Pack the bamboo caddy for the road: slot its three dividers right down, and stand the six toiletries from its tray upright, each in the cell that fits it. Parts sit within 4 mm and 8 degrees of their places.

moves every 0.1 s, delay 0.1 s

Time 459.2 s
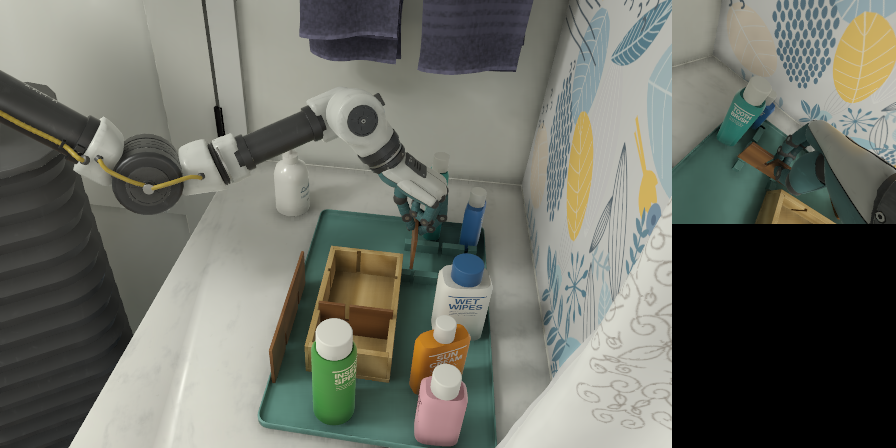C539 R537644429501600500599499489001t515538623i523553625m506554625r490541557l479541552e436616419

R489482491501481501500
R489488491501479500500
R489492492501479500500
R489494492501479500500
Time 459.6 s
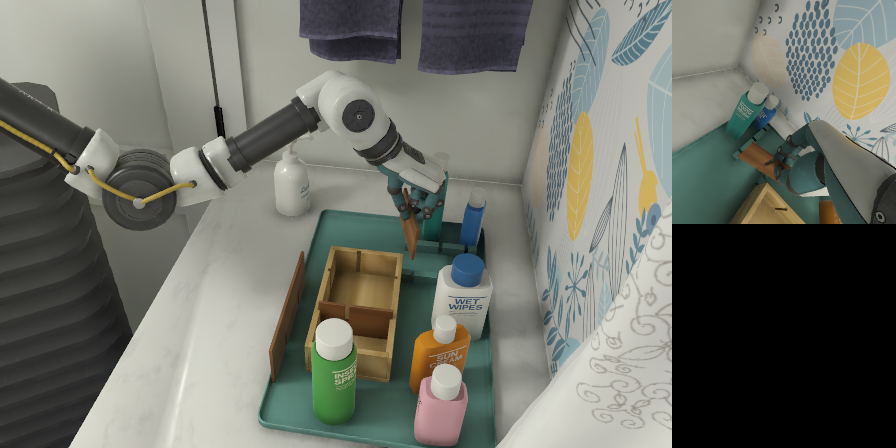C539 R533639425500600501599499516001t515538623i523553625m506554625r490542556l478542552e435618409

R488497492501480500500
R489497492501480500500
R489498492501480501500
R489497491501479501500
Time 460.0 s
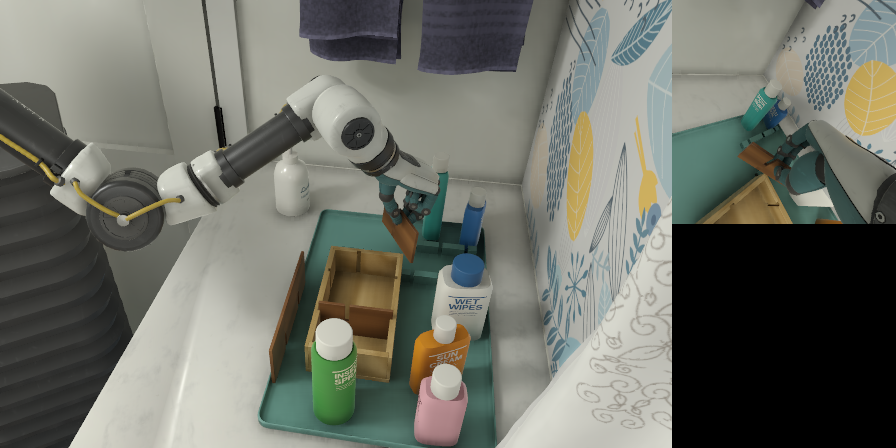C539 R530639422499600502591500542001t515538623i523553625m506554625r490542556l478542552e434617399

R489498491501479501500
R489498491501479500500
R489498492501480500500
R489498492501480500500
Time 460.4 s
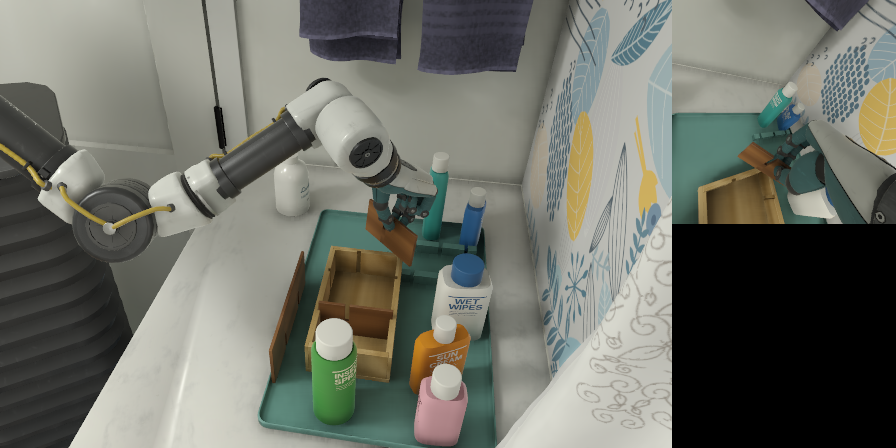C539 R526639419498600503575500566001t515538623i523553625m506554625r490542556l478542552e434614390

R489498492501480501500
R490498492501479501500
R490498492501479501500
R489498492501480501500
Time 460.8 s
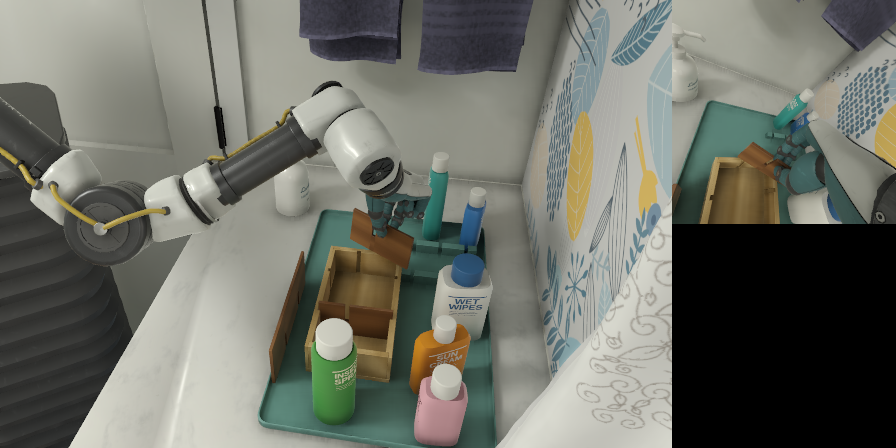C539 R522639416496600503554499584001t515538623i523553625m506554625r490542556l478542552e436610385

R489498491501480501500
R489499492501480501500
R489501492500480501500
R490501493500482501500
